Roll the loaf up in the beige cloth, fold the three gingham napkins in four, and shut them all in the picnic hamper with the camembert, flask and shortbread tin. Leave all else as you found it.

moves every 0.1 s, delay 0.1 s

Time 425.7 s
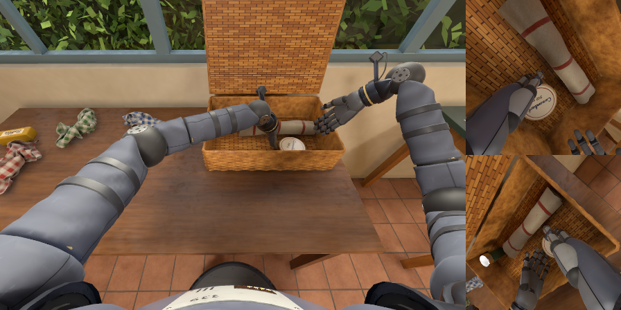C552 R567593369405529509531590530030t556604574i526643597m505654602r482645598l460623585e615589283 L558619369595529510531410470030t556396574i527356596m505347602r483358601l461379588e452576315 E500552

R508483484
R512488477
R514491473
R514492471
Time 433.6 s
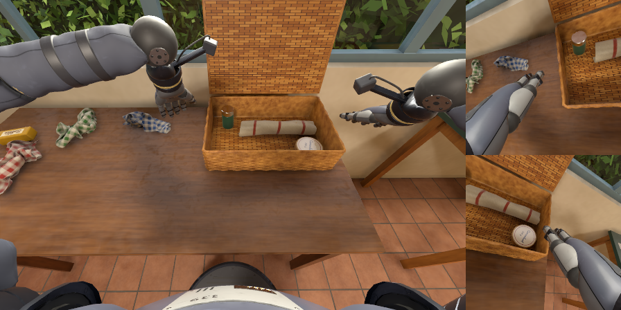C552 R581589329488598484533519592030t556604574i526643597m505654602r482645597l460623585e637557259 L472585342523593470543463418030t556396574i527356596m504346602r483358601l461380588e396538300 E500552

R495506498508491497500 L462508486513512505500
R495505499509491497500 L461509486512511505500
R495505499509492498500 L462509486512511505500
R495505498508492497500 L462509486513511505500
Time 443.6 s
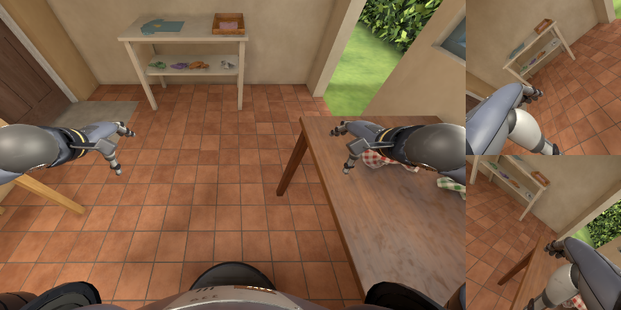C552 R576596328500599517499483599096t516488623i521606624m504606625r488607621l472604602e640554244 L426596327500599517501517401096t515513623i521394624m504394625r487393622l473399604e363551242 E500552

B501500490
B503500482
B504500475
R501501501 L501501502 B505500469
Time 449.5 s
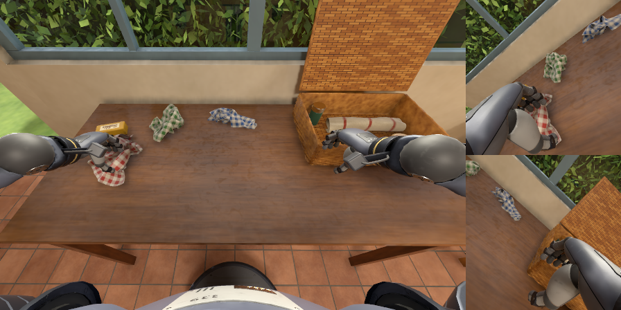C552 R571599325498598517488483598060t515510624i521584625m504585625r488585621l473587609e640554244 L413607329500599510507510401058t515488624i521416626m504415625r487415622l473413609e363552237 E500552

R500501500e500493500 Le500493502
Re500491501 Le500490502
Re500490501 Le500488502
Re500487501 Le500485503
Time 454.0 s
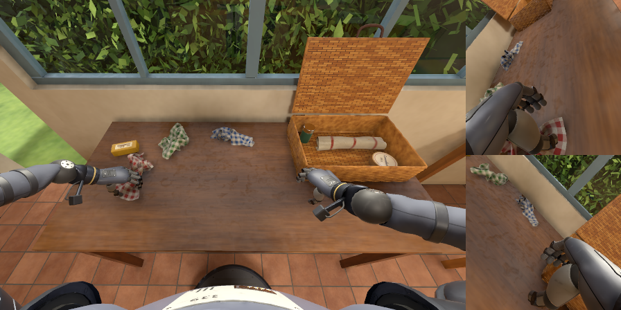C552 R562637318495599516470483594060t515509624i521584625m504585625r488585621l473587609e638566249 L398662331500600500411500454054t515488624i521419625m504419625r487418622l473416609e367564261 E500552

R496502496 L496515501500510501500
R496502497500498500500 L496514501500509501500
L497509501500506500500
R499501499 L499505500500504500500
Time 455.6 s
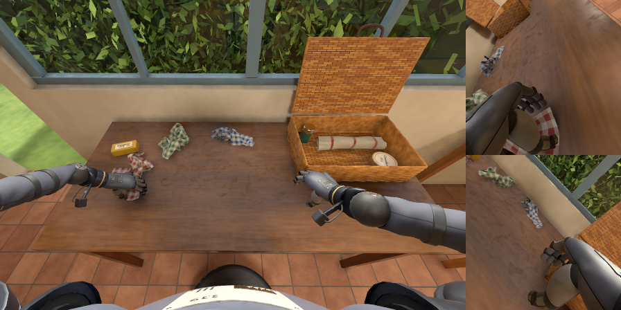C552 R560638317495599516467483593060t515509624i521584625m504585625r488585621l473587609e638566249 L397675331498600499405498470054t515488624i521419625m504419625r487418622l473416609e373573270 E500552

L501505500
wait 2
L500500500
hold
Lt500495500i500504500m500504500r500504500l500504500
Li500505500m500505500r500505500l500505500
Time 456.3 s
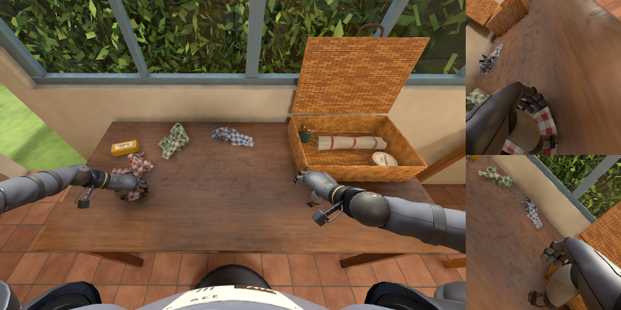C552 R561638317495599516467483593060t515509624i521584625m504585625r488585621l473587609e638566249 L397676331498600499405498470054t515488624i521419625m504419625r487418622l473416609e374574271 E500552

Lt500495500i500505500m500505500r500505500l500505500
Lt500496500i500505500m500505500r500505500l500505500
Lt500496500i500505500m500505500r500506500l500505500
Lt500496500i500505500m500505500r500506500l500505500
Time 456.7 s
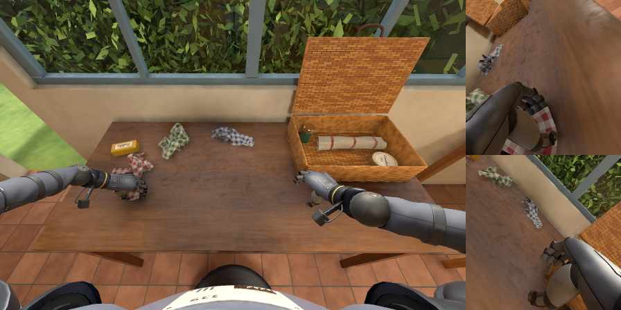C552 R561638317495599516467483593060t515509624i521584625m504585625r488585621l473587609e638566249 L397677331498600499405498470042t515482624i521425625m504425625r487424622l473422609e374574271 E500552

Lt500496500i500505500m500505500r500506500l500505500
Lt500496500i500505500m500505500r500506500l500505500
Lt500496500i500505500m500505500r500506500l500505500
Lt500496500i500505500m500505500r500506500l500505500
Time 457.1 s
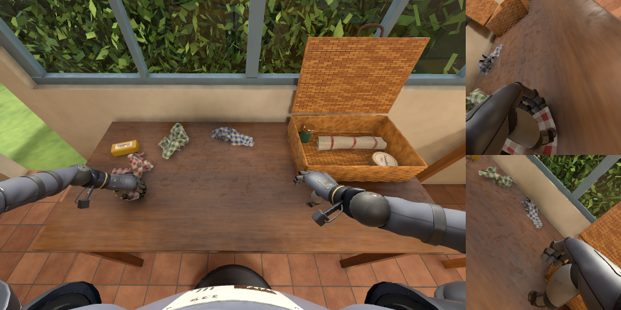C552 R561638317495599516467483593060t515509624i521584625m504585625r488585621l473587609e638566249 L397677331498600499405498470031t515477624i521431625m504431625r487432622l472429609e374574271 E500552

Lt500495500i500505500m500505500r500506500l500505500
Lt500495500i500505500m499505500r500506500l500505500
Lt500495500i500505500m499505500r500506500l500505500
Lt500495500i500506500m500505500r500506500l500505500
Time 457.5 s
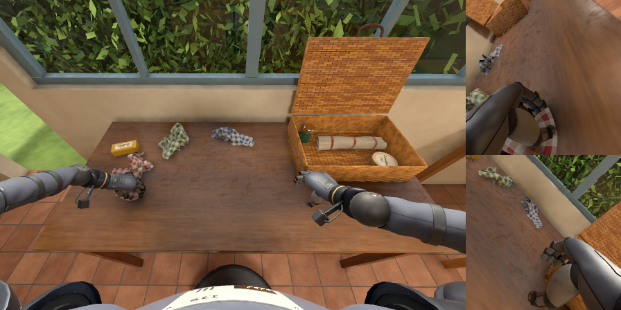C552 R561638317495599516467483593060t515509624i521584625m504585625r488585621l473587609e638566249 L397677331498600499405498470019t515472624i521438626m504438625r487440622l472435609e374574271 E500552

Lt499495500i500506500m500506500r500506500l500505500
Lt499495500i500506500m500506500r500506499l500505500
Lt500495500i500506500m500506500r500506499l500505500
Lt500495500i500506500m500506500r500506500l501506500
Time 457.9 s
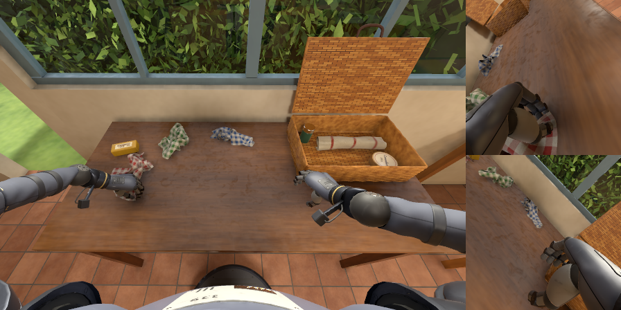C552 R561638317495599516467483593060t515509624i521584625m504585625r488585621l473587609e638566249 L397676331498600499405498470006t515466625i521445626m504445626r487447622l472442609e374574271 E500552

Lt500495500i500507499m500506500r500504500l501506500
Lt500495500m500505500l500506500
Lt500493499
Li500502499m500502499
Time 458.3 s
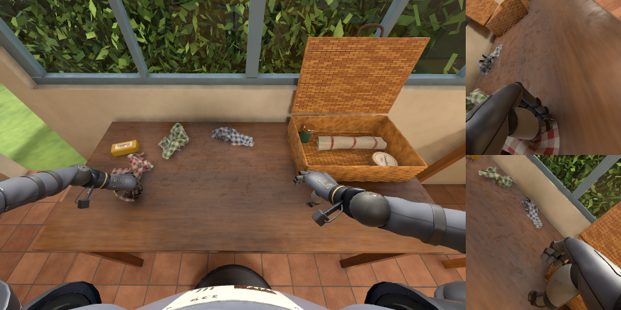C552 R561638317495599516467483593060t515509624i521584625m504585625r488585621l473587609e638566249 L397676331498600499405498470000t515463625i521450626m504451626r487453622l472449610e374574271 E500552

Lt501489497i499506498m501504498
Lt502483494i499509497m501506497
Lt503479492i498512495m501507496
hold
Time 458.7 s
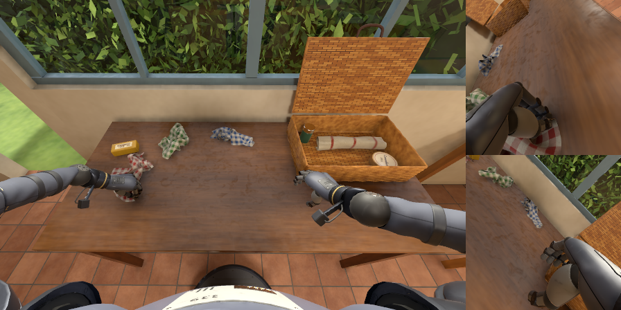C552 R561638317495599516467483593060t515509624i521584625m504585625r488585621l473587609e638566249 L397676331498600499405498470000t514461625i521450626m504451627r487453622l472451609e374574271 E500552

hold
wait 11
L500499500
L500498500
L500494500
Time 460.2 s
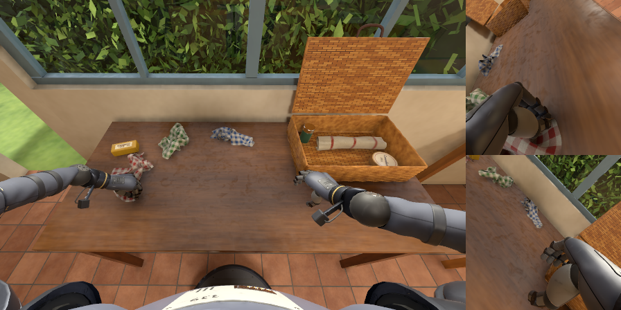C552 R561638317495599516467483593060t515509624i521584625m504585625r488585621l473587609e638566249 L397676331498600499405498470000t513460625i520449626m504451626r487453622l472451609e374574271 E500552

L499491500
L499489500500500499500
L499488499
L500487500501500499500
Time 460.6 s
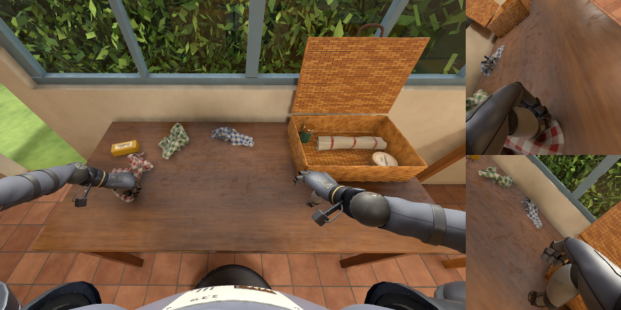C552 R560638317495599516467483593060t515509624i521584625m504585625r488585621l473587609e638566249 L397673331498600499405498470000t513460625i520449626m504451626r487453622l472451609e373572269 E500552

L500486500
L500485501500500499500
L500483501500500498500
L500480502
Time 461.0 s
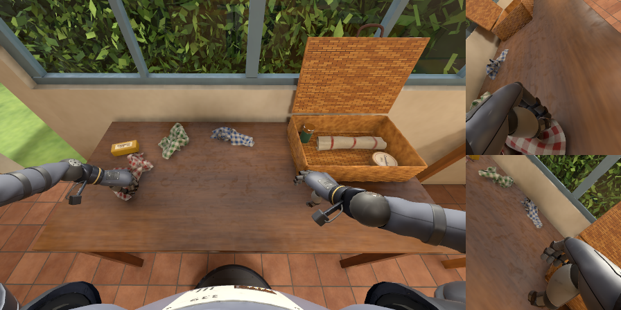C552 R561638317495599516467483593060t515509624i521584625m504585625r488585621l473587609e638566249 L397667332499600500405499470000t513460625i520449626m504451626r487453622l472451609e371569267 E500552

L501478503500500498500e496488495
L501477502e496488496
L501477502500500499500e496489493
L501478503501500499500e497491495
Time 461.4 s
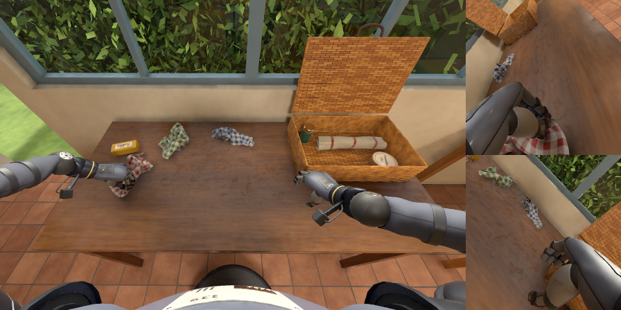C552 R560637317495599516467483593060t515509624i521584625m504585625r488585621l473587609e638566249 L397658332502600500405502470000t513460625i520449626m504451626r487453622l472451609e369565265 E500552

R500500500 L501478503501500498500
L502479503
L501482502500500499500
L501487501500500499500
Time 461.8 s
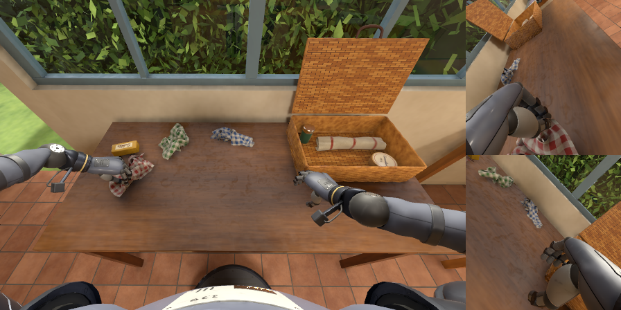C552 R561638317495599516467483593060t515509624i521584625m504585625r488585621l473587609e638567250 L398649334504600502405504470000t513460625i520449626m504451626r487453622l472451609e368562262 E500552

L501493501
hold
hold
L499500500
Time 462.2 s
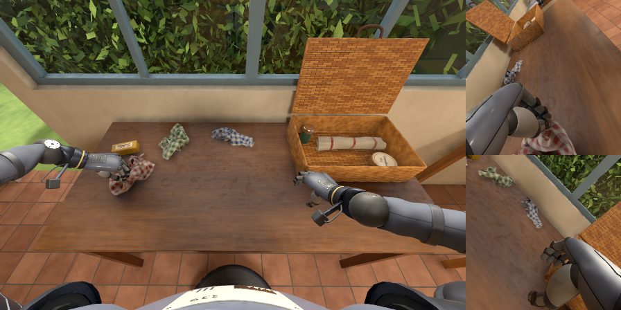C552 R560638317495599516467483593060t515509624i521584625m504585625r488585621l473587609e638567250 L398646334505600502405505470000t513460625i520449626m504451626r487453622l472451609e367561261 E500552

hold
hold
hold
L501497500
L501492501500500499500
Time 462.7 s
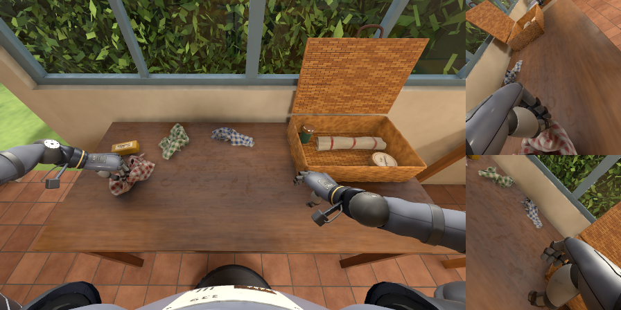C552 R561638317495599516467483593060t515509624i521584625m504585625r488585621l473587609e638567250 L398646334505600502405505470000t513460625i520449626m504451626r487453622l472451609e367561261 E500552

L501484503501500498500
L501477503501500497500
L502471504501500497500
L503468505501500496500
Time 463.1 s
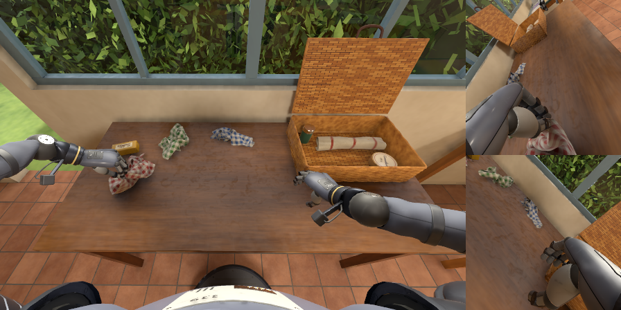C552 R561638317495599516467483593060t515509624i521584625m504585625r488585621l473587609e638567249 L398639335507600503405508470000t513460625i520449626m504451626r487453622l472451609e366559259 E500552

L503467505501500496500
L503467506501500496500
L504468505501500496500
L505469504501500496500
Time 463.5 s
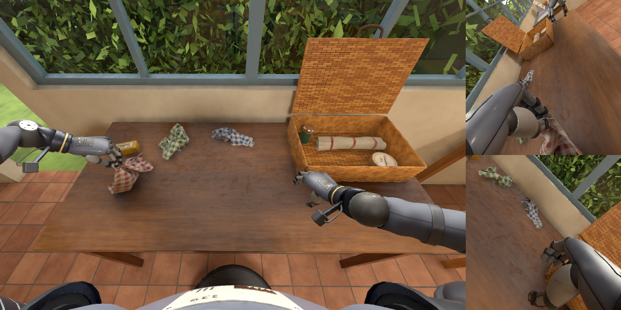C552 R561638317495599516467483593060t515509624i521584625m504585625r488585621l473587609e638567250 L400625337513599504406513470000t513460625i520449626m504451626r487453622l472451609e366557257 E500552

L510470504501500497500
L515472503501499497500
L520474501501499496500
L522476501501500496500
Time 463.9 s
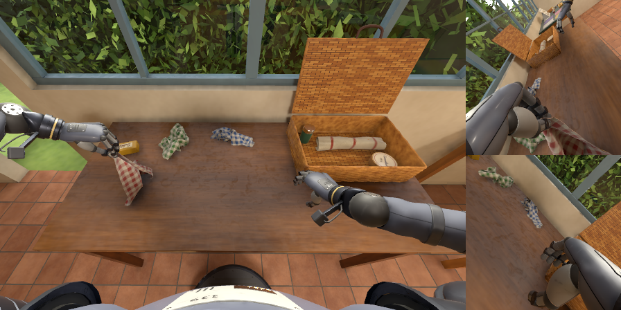C552 R561638317495599516467483593060t515509624i521584625m504585625r488585621l473587609e638567250 L404612339517598506407518470000t513460625i520449626m504451626r487453622l472451609e365555256 E500552

L523476501501500497500
L523477501501499497500
Re500501500 L523476501501499496500e500493500
L524477500501499496500
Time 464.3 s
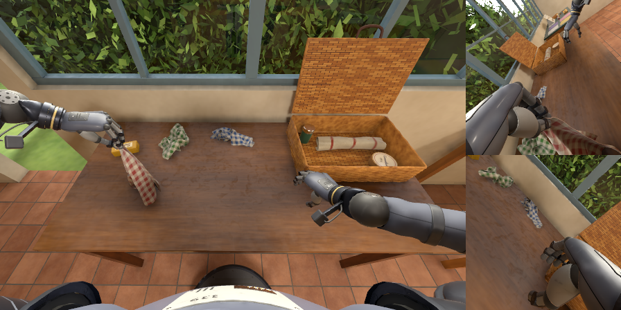C552 R561638317495599516467483593060t515509624i521584625m504585625r488585621l473587609e638567249 L414602340522597508408524469000t513460625i520450626m504451626r487453622l472451609e365554255 E500552

L524476500501499496500
L524478500501499497500
L526481501501499497500
L528486500501499497500
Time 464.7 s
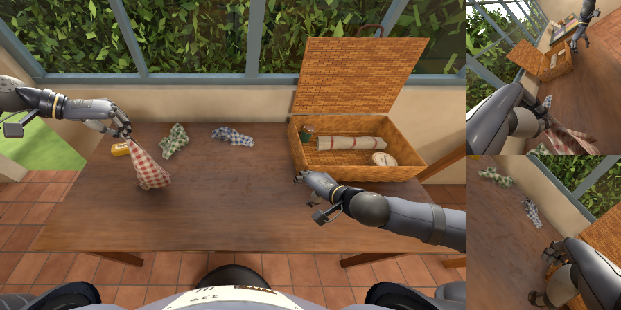C552 R560638317495599516467483593060t515509624i521584625m504585625r488585621l473587609e638566249 L423593340527596509409528468000t513460625i520450626m504451626r487453622l472451609e365551256 E500552

L531490500
L532494500501499499500
L533496500
L533497499500499499500
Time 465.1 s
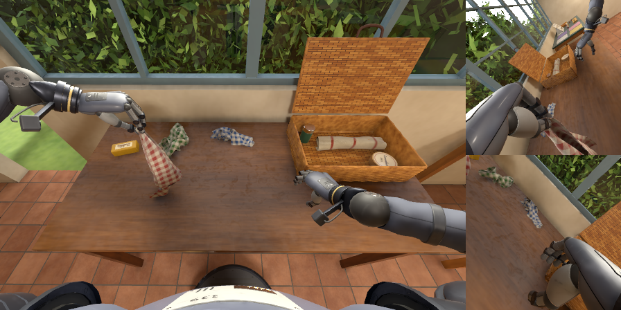C552 R561638317495599516467483593060t515509624i521584625m504585625r488585621l473587609e638566249 L438587340529595511411531467000t513460625i520450625m504451626r487453622l472451609e366551259 E500552

L534497499
L534496499501499499500e506495515
L533496499e506493515
L532497499501499499500e507494516
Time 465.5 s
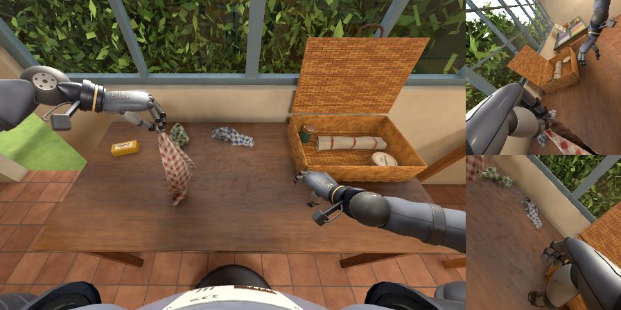C552 R561638317495599516467483593060t515509624i521584625m504585625r488585621l473587609e638566249 L452586340530595512412532466000t513460625i520450625m504451626r487453622l472451609e368550266 E500552

L530498500
L526497500500499499500
L519498499
L511499499500500499500
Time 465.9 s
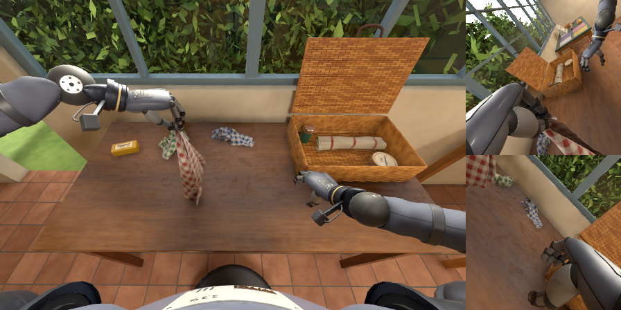C552 R560638317495599516467483593060t515509624i521584625m504585625r488585621l473587609e638566249 L465584340531594513412533465000t513460625i520450625m504451626r487453622l472451609e371547273 E500552

hold
L501500500
L500500500
hold
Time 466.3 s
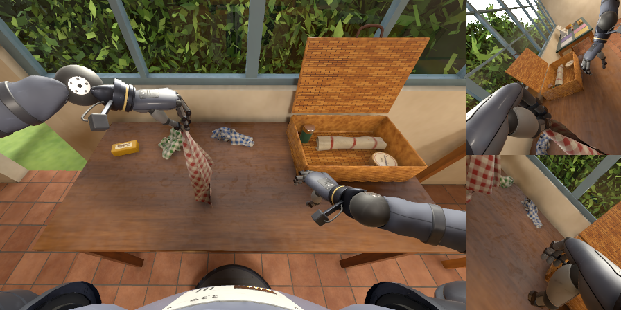C552 R560638317495599516467483593060t515509624i521584625m504585625r488585621l473587609e638566250 L468584340532594513413534465000t513460625i520450625m504451626r487453622l472451609e372547275 E500552

hold
hold
R500501500 L500497500
Re500496501 L500494500e500492499
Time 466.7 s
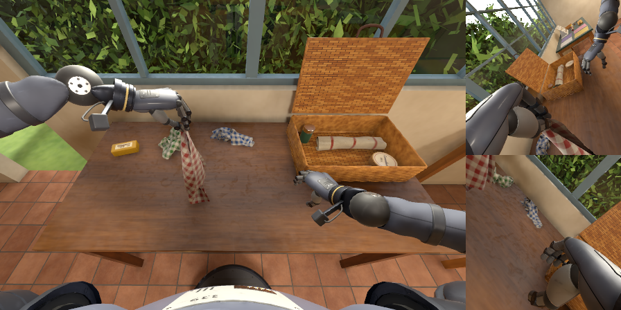C552 R560638317495599516467483593060t515509624i521584625m504585625r488585621l473587609e638566249 L468584340532594513413534465000t513460625i520450625m504451626r487453622l472451609e372547274 E500552

Re499494502 L500490500e500487500
Re498492502 L500486499e500485499
Re498492502 L500484499e500484500
Re498491503 L500482500e500481500
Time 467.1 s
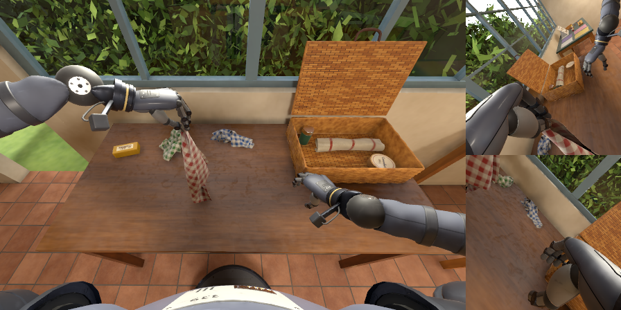C552 R560642317495599516467483593060t515509624i521584625m504585625r488585621l473587609e637569250 L468584340532594513413534465000t513460625i520450625m504451626r487453622l472451609e372547274 E500552

Re497491503 L500481500e500480500
Re497491502 L500480500e500480500
Re497491502 L500481500e500481500
Re497492502 L500483500e500483500
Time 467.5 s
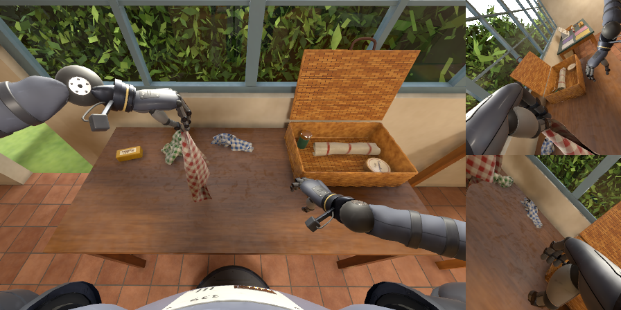C552 R561650317495599516467483593060t515509624i521584625m504585625r488585621l473587609e636572251 L468584340532594513413534465000t513460625i520450625m504451626r487453622l472451609e372546274 E500552

Re498493502 L500485500e500485500
R500499499e498494501 L500488500e500488500
R500499500500499500500e499495501 L500491500e501492499
hold
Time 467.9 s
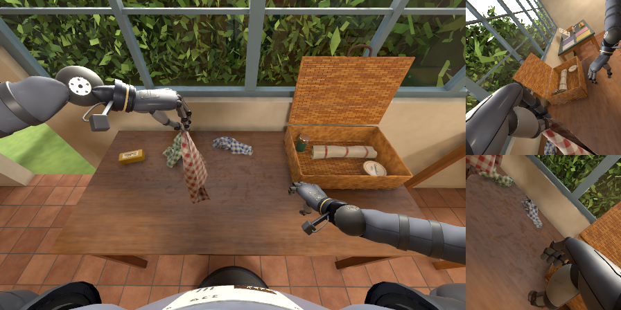C552 R561657317495599516467483593060t515509624i521584625m504585625r488585621l473587609e635577252 L468585340532594513413534465000t513460625i520450625m504451626r487453622l472451609e372547275 E500552

hold
hold
hold
hold
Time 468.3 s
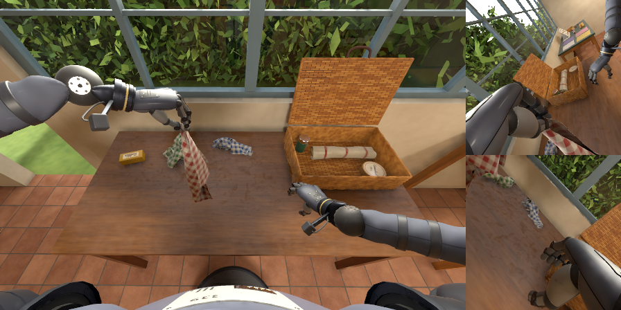C552 R560658317494599516466483593060t515509624i521584625m504585625r488585621l473587609e635577253 L468584340532594512413534465000t513460625i520450625m504451626r487453622l472451609e372547275 E500552

hold
hold
hold
hold
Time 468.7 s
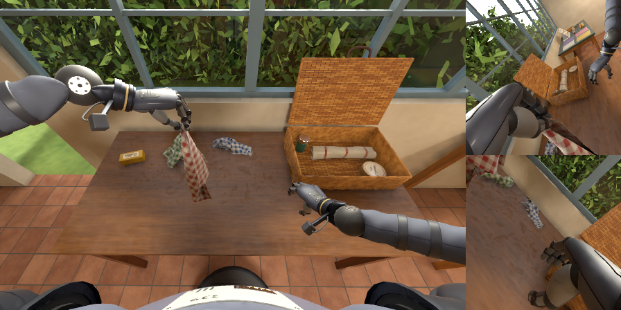C552 R560658317494599516466483593060t515509624i521584625m504585625r488585621l473587609e635577253 L468584340532594513413534465000t513460625i520450625m504451626r487453622l472451609e372547275 E500552

hold
hold
hold
hold
hold
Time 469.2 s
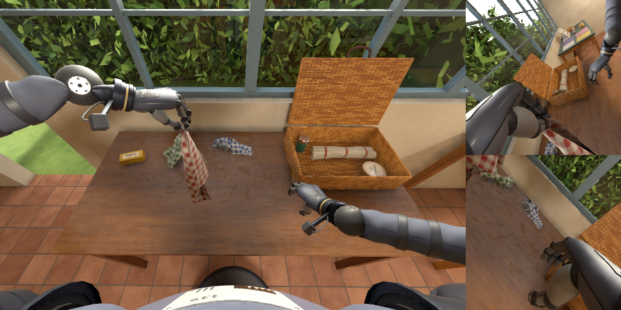C552 R560658317494599516466483593060t515509624i521584625m504585625r488585621l473587609e635577253 L468584340532594513413534465000t513460625i520450625m504451626r487453622l472451609e372547275 E500552

hold
hold
hold
hold
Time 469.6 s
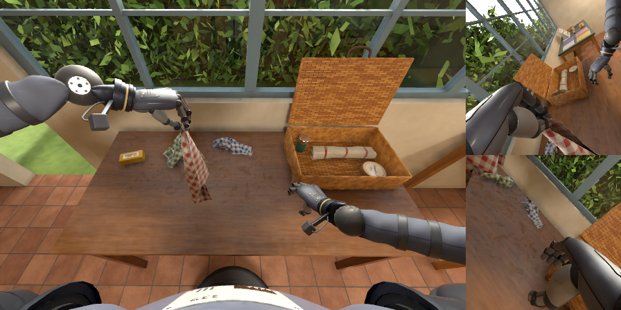C552 R560658317494599516466483593060t515509624i521584625m504585625r488585621l473587609e635577252 L468584340532594513413534465000t513460625i520450625m504451626r487453622l472451609e372547275 E500552

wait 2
R499499500500501501500t500505500i500495500m500495500r500495500l500496500
R498499501500501503500
R494499502498501508500t500502500i500499500m500499500r500496500l500497500
R492499504497502512500t500507499i500496500m500498499l500499500
R490498505496503515500t500502500i500499500m500499500
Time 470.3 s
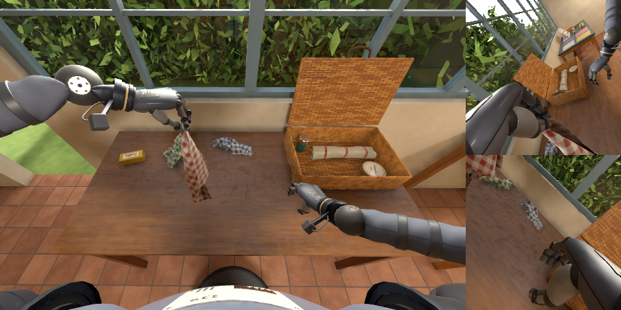C552 R559657317489598515468482593052t515513624i521580625m504581625r488581621l473583609e635577252 L468584340532594513413534465000t513460625i520450625m504451626r487453622l472451609e372547275 E500552

R488498505496504517500t500507500i500496500m500497500
R487498505496504518500t500498500i500501500m500499500
R487498504496503518500t500497500
R488499504496503517500
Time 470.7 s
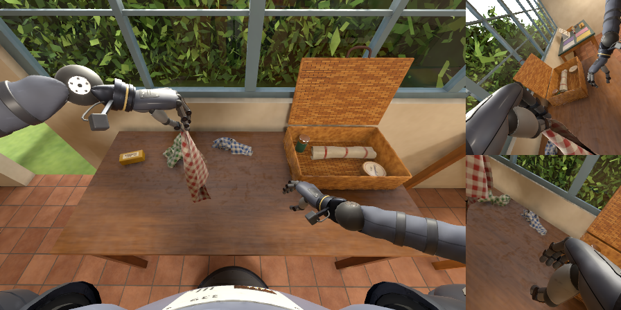C552 R554657319469595511477481595045t515518624i521577625m504579625r488580621l473582609e634578252 L468584340532594513413534465000t513460625i520450625m504451626r487453622l472451609e372547274 E500552

R488499505496504517500
R487499505496504517500
R487499505496504517500
R487499505496503517500
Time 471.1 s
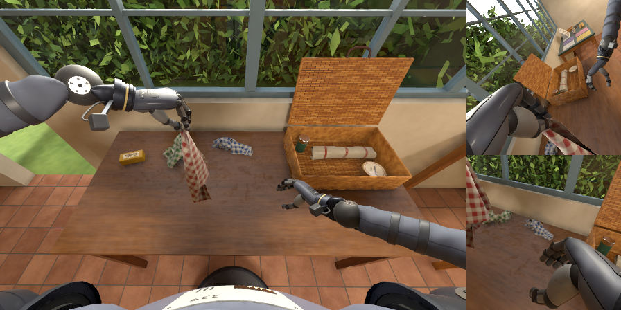C552 R547656321444583507487483598049t515515624i521579625m504579625r488580621l473582609e633584250 L468584340532594513413534465000t513460625i520450625m504451626r487453622l472451609e372547275 E500552

R487499505496503517500
R486499505496504517500
R486500505496504517500
R487500504496504517500
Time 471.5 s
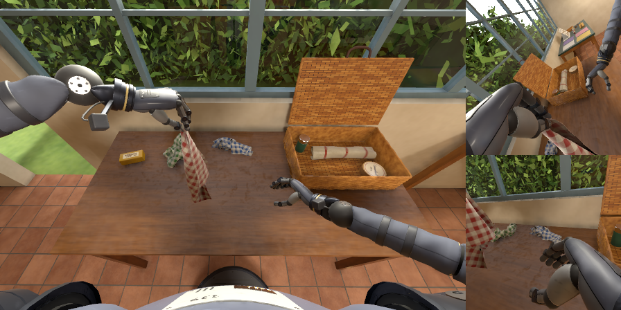C552 R540655324425566506496487599049t515515624i521579625m504579625r488580621l473582609e629593246 L468584340532594513413534465000t513460625i520450625m504451626r487453622l472451609e372547275 E500552

R487500504496504517500
R486500505496504517500
R486500505497503517500
R487500504497503516500
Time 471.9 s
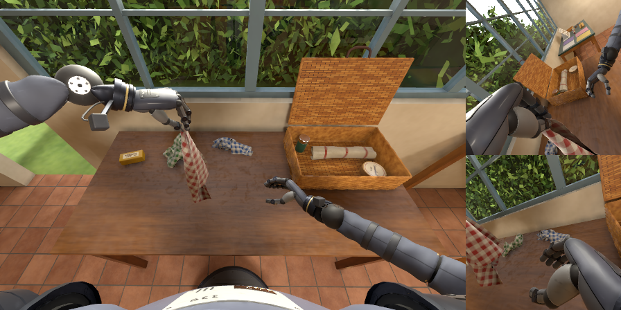C552 R534654326411545507505494600049t515515624i521579625m504579625r488580621l473582609e622603242 L468584340532594513413534465000t513460625i520450625m504451626r487453622l472451609e372547275 E500552

R489500503497503514500
R492500502498502509500
R496500501499501505500
R499499501499501502500e495504497
